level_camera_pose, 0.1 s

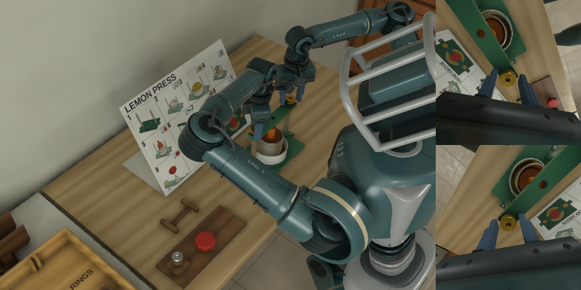R 224 992 1121, 0 100 0, -97 0 -25, 41. L 114 992 990, 0 100 1, 10 1 -99, 41. Base. Camera 2033, 1 73 68, 100 -1 0
R556748530500600500403500475041 L529748497500600501510501401041 B500500500

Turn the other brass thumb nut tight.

R556748530500600500414500450042 L528748497500600501538501407041
